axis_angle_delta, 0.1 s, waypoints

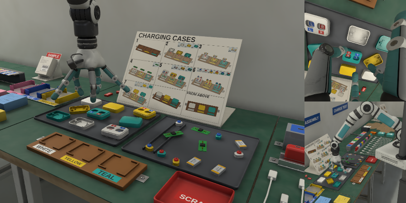R 475 370 93, 0 -1 -100, 27 96 -1, 69, tips 0 -43 147, 112 -36 130, 25 34 147, -25 34 147, -112 -36 130. Base. Camera 136 -395 370, 57 74 -35, 79 -61 2

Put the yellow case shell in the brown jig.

position: -0.6 4.7 -2.2; rotation: -0.02 -0.22 -0.98 2.0; gripper: 7.0; thumb: 0.0 0.1 0.0; index: 0.1 0.0 -0.1; middle: 0.0 0.1 0.0; ring: 0.0 0.1 0.0; little: -0.1 0.0 -0.1
base: 0.0 0.0 0.0
